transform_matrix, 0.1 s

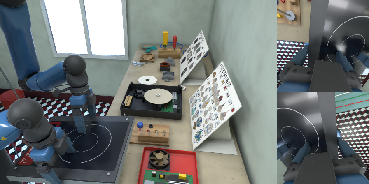R 328 -100 224, 11 16 -98, 2 -99 -15, 94. L 329 99 224, 11 -16 -98, -1 -99 16, 94. Base. Camera 637 -474 742, -16 83 -53, 99 17 -3
right matrix: 0.994 0.017 0.111 0.328 0.000 -0.988 0.156 -0.100 0.112 -0.155 -0.982 0.224; gripper: 0.094
left matrix: 0.994 -0.014 0.108 0.329 0.003 -0.988 -0.157 0.099 0.109 0.157 -0.982 0.224; gripper: 0.094
base: 0.000 0.000 0.000

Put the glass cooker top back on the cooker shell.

right matrix: 0.992 0.027 0.120 0.329 0.005 -0.984 0.178 -0.088 0.123 -0.176 -0.977 0.227
left matrix: 0.993 -0.018 0.114 0.329 0.002 -0.984 -0.177 0.087 0.115 0.176 -0.978 0.227
base: 0.000 0.007 0.000
